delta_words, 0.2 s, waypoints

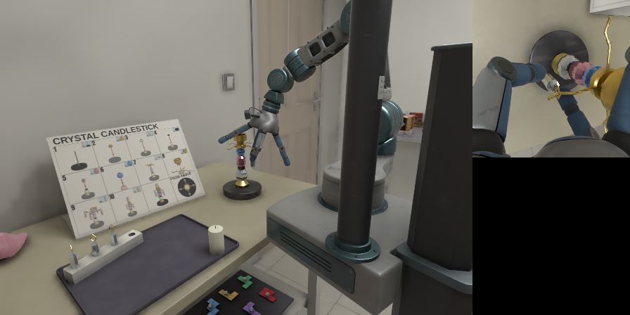R 48 265 944, -36 93 2, 5 0 100, 26, tips 0 -23 158, 121 0 141, 0 23 158, -121 0 141. Base. Camera 421, -1 28 96, 100 4 0

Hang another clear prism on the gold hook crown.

R right 12 up 4 near 6 open 1t500500500i503500498m500500500r497500498 B500500500
